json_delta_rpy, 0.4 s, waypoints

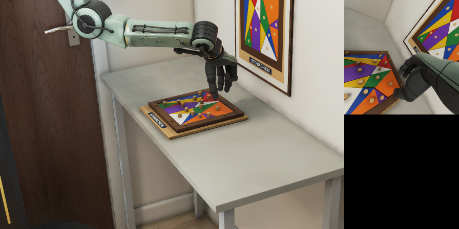R 585 -285 99, 3 1 -100, 83 56 3, 46, tips 19 24 148, 31 89 150, 8 89 150, -13 48 80. Base. Camera -303 -1739 834, 40 81 -43, 88 -47 -6

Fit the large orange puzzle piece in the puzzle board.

{"arm": {"position": {"x": 10.1, "y": -24.9, "z": 66.8}, "rotation": {"roll": -0.3, "pitch": 1.4, "yaw": 0.0}, "grip": 0.43, "thumb": {"thumb_x": 0.1, "thumb_y": -1.6, "thumb_z": 0.0}, "index": {"index_x": 0.0, "index_y": 1.2, "index_z": 0.0}, "middle": {"middle_x": 0.0, "middle_y": 1.2, "middle_z": 0.0}, "ring": {"ring_x": 0.0, "ring_y": 0.2, "ring_z": -0.5}}, "base": {"forward": -0.1, "left": 0.0, "turn_left": 0.0}}
